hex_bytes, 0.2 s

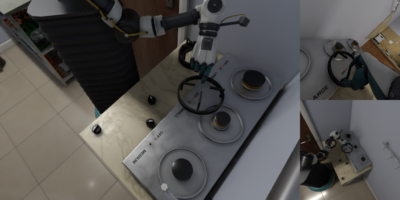R 150 529 426, -4 99 -15, -26 -16 -95, 28, tips 14 17 124, 14 75 125, 6 45 63, -10 42 56, -22 42 51. Base. Camera 683, -8 84 53, 100 9 0

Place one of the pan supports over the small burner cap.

8018027FA800800800DE9800800800800800800800800800800800800800800800800800800
